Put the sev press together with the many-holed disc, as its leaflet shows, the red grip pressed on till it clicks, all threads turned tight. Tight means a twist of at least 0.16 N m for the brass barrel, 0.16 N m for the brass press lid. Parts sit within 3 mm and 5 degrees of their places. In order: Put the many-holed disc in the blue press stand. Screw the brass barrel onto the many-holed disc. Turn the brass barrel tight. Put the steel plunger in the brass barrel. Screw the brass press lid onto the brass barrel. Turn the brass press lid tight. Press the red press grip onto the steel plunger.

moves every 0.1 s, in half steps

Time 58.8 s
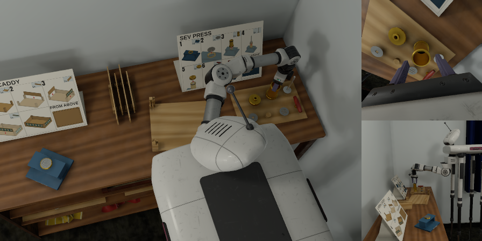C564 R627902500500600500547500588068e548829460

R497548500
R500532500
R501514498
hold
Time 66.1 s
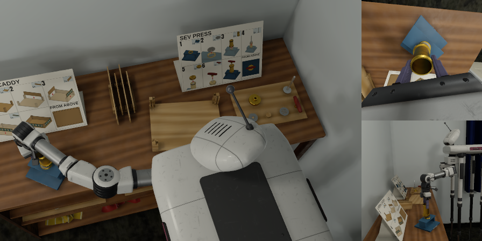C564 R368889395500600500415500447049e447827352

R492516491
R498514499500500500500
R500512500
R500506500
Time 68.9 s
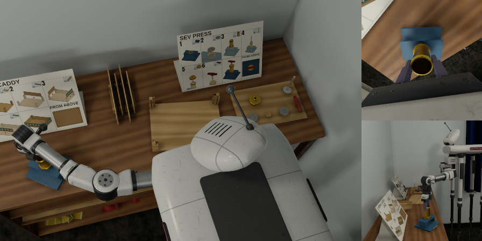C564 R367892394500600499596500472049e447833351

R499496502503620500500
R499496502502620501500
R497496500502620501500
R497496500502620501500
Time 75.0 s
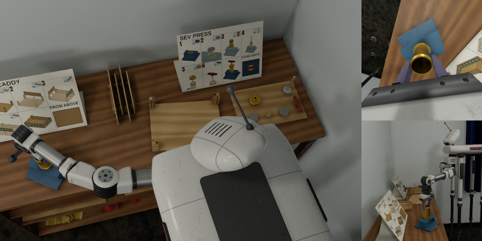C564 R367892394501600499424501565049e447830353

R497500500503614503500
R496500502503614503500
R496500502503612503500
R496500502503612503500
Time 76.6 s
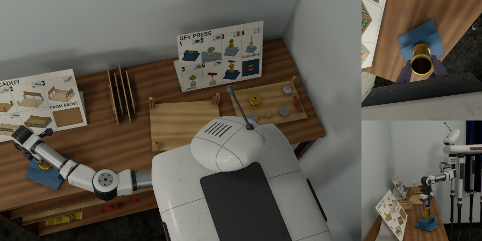C564 R367893394500600500578499438049e446834352

R497498503502612501500
R497498503502614501500
R499498502503612503500
R499498502503604503500
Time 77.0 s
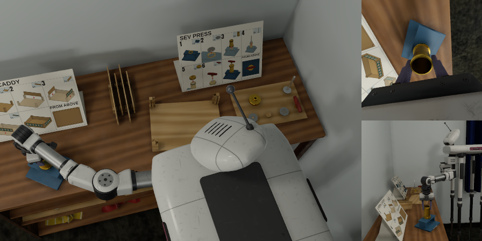C564 R367893394500600499522499402049e446834352

R499498502503590500511
R499498502503558500500
hold
hold
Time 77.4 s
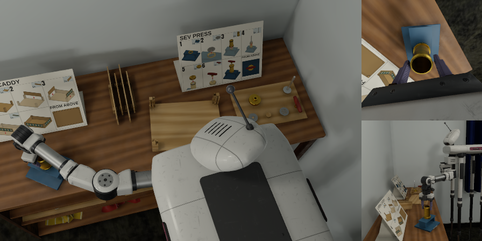C564 R367892394500600500479500402060e446834352

hold
hold
R502500501500484500500
R502502501500462500500
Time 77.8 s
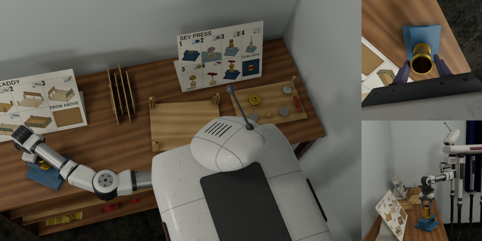C564 R367893394500600500486500401060e446834352

R500502500500430500500
R498500499500406500500
R500500500498392499500
R500500500500388497500
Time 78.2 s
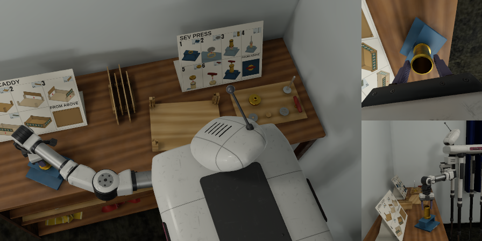C564 R367893394500600500548500412060e446834351

R500500500500386497500
R500500500500386500500
R502500501500388500500
R500500500500388500500
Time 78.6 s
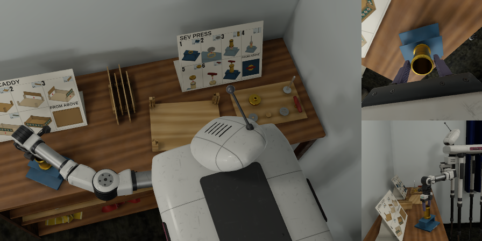C564 R367893394500600500596500471060e446833351

R500500500498388499500
R500500500498386499500
R500500500498386499500
R498500499500388500500
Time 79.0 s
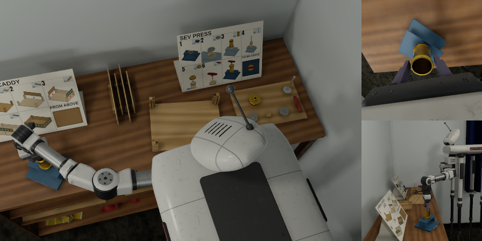C564 R367893394500600499588500548060e446832352

R500500500500388500500
R500500500500388500500
R500500500500388500500
R500500500500388500500
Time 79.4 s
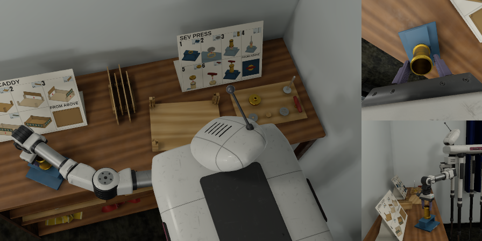C564 R367893394500600500530500595060e447831352

R500500500500386497500
R500500500500386497500e502504501
R502500501498388499500
R502500501500388500500
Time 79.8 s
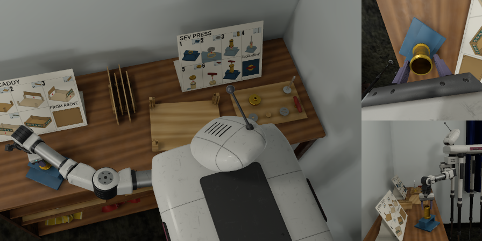C564 R367893394500600500454500589060e446832352

R500500500500388500500
R498500499498386499500
R500500500498388499500
R500500500498388499500
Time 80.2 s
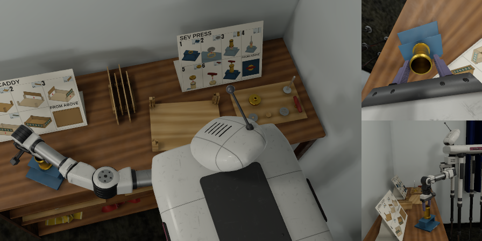C564 R367893395500600500405500531060e447830352

R501500498500388500500
R500500500500388500500
R500500500501396498500
R500500500500410497500
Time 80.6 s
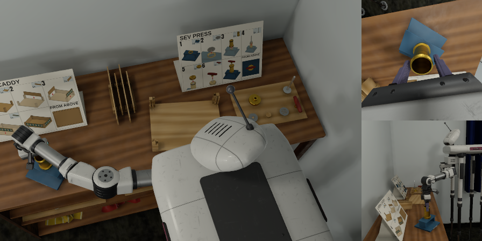C564 R367893394500600500409500459060e447829352

R500500500498444499500
R500500503500476500500
R500500500
R500500500500500500478
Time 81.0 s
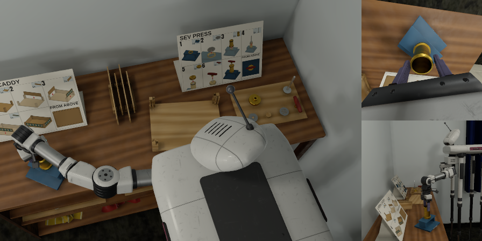C564 R367893395500600500418500443060e447829352

hold
R500500500
hold
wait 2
R500500500500502500500
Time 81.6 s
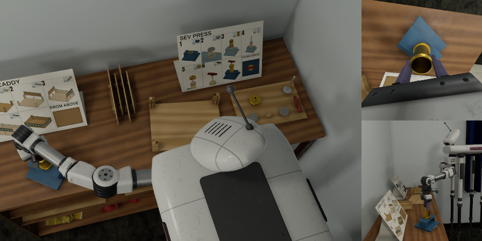C564 R367893394500600500417500444049e447828353

R500500500500516500500
R500502500500536500500
R500502500500568500500
R500502500502596501500
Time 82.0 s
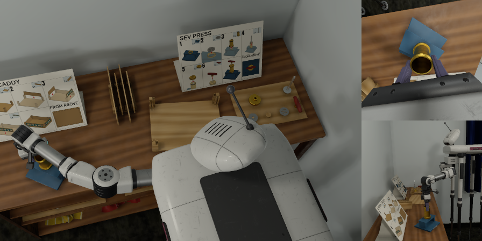C564 R367893395500600500404500473049e447829353

R500502500502610501500
R498502499502612501500
R498502499502612501500
R498502499502612501500
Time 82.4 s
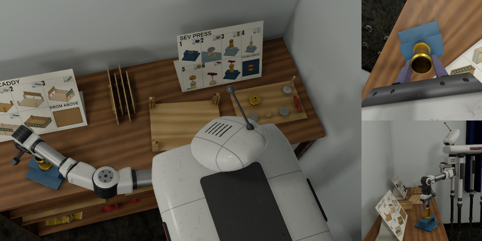C564 R368893395501600500413501549049e447830352

R497500500500612503500
R496500499502612504500
R496500499503614503500
R494500500503614503500
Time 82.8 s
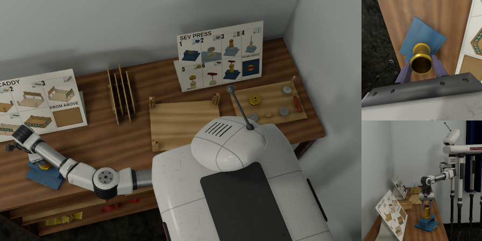C564 R368893394501600499472501596049e447831352

R496500502503612503500
R496500502503612503500
R496500502502612501500
R495500503503614500500
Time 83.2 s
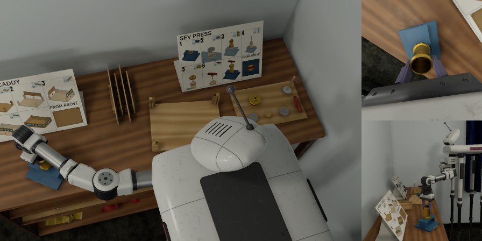C564 R368893394500600499547501588049e447832351

R495500503503614500500
R496500505503614500500
R496500505503612500500
R496500505503612500500
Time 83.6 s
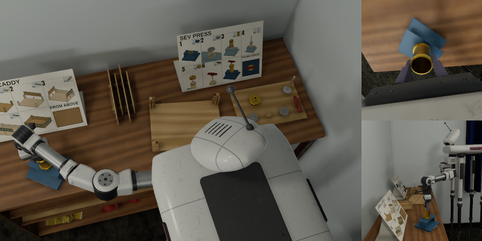C564 R367893394500600499592501539049e446833351

R496500505503612500500
R498500506503614500500
R499498504503614500500
R499498504502614501500
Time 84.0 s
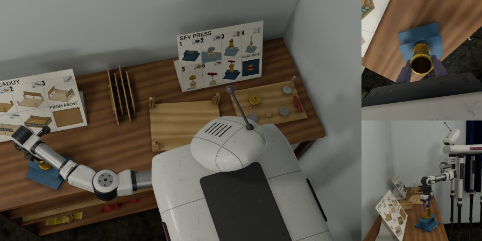C564 R367893394500600500589500454049e446834351

R499498504502612501500
R499498504502612501500
R499498504502614501500
R500498503503612503500
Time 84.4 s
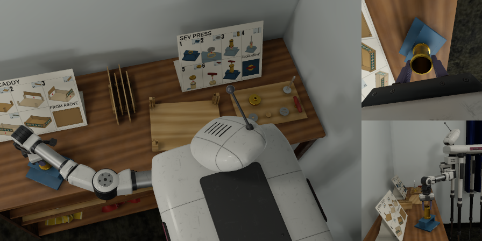C564 R367893394500600499531499405049e446834352

R500498503503604503500
R500498503503590500511
R500498503503558500500
hold
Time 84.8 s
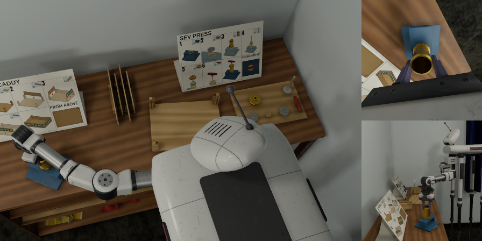C564 R367893394500600499479499402056e446835352

hold
hold
hold
hold
R500500500500484500500
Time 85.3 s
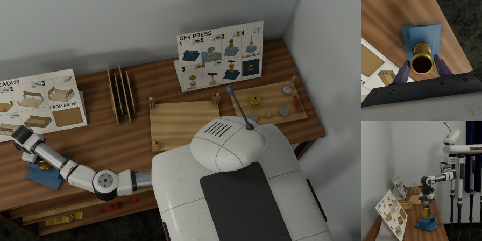C564 R367893394500600500479500402060e446835352

R500502500500462500500
R500502500500428500500
R501500498498400499500
R500500500498384499500
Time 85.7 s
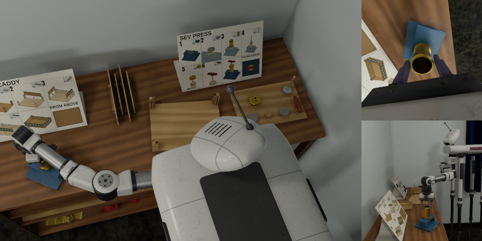C564 R367893394500600500523500403060e446835351

R500500500500380497500
R500500500501378498500
R500500500500378500500
R500500500498378499500
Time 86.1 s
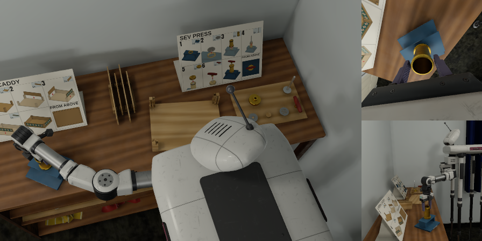C564 R367893394500600500588500452060e446834352

R500500500498378499500
R500500500500378500500
R502500501500382500500
R500500500500388500500
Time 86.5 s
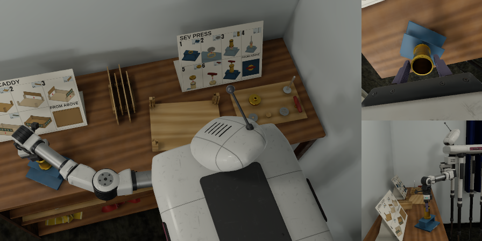C564 R367893394500600500595500533060e446833351

R500500500498404499500
R500500500500440500500
R500500500500474500500
hold
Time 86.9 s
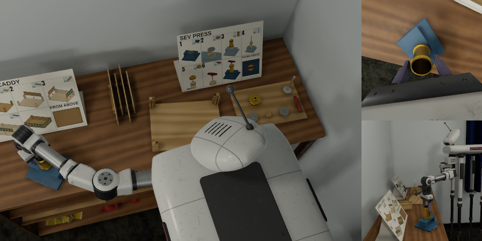C564 R367893394500600500570500571060e447832352

R500500500500500500478
hold
hold
hold
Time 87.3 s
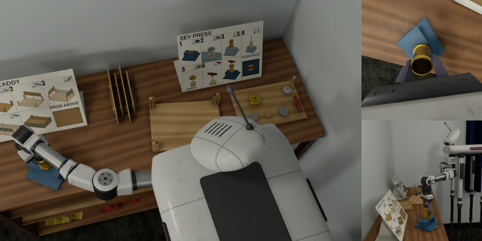C564 R367893394500600500570500572049e447832352

hold
hold
R500500500500504500500
R500500500500518500500
R500500500500536500500
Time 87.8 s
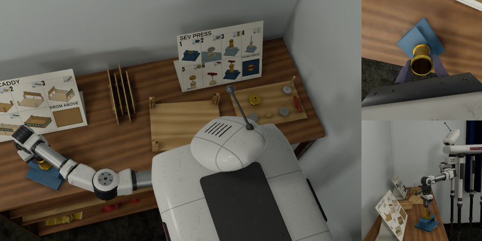C564 R367893394500600500575500566049e446833352

R500500500500566500500
R500500500500594500500
R500500500500608500500
R500500500502612501500
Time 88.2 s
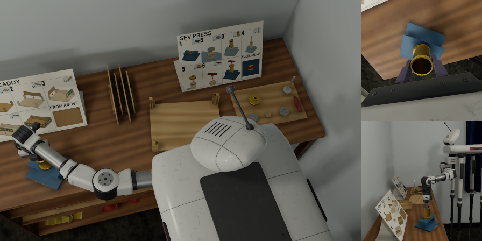C564 R367893394500600500600500509049e446833352

R498500499502612501500
R498500499502612501500
R497500500502612501500
R497500500502610501500
